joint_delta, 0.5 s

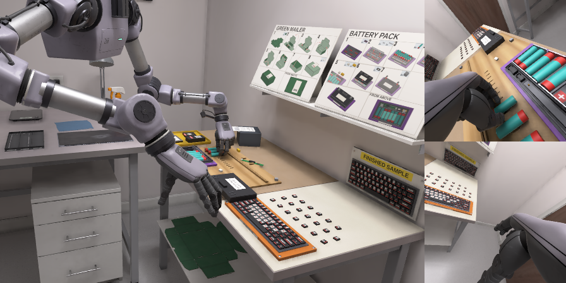R joints -31 73 116 36 -39 43, 419 -479 215, 0 0 -100, 100 0 0, 96, tips 15 -12 123, 26 105 124, 5 106 125, -16 106 122, -40 102 103. L joints 7 23 82 49 -78 -67, 433 368 32, -7 13 -99, -47 87 15, 20, tips 15 -29 125, 22 -64 125, 5 -64 125, -11 -40 66, -27 -38 60. Torso joints 636. Base. Camera 517 -1169 593, -7 95 -32, 99 10 6

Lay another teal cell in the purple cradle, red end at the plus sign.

Rt500500500 L505494481496509488501t500500500i500500500m500500500r500500499l500500500 B500500500
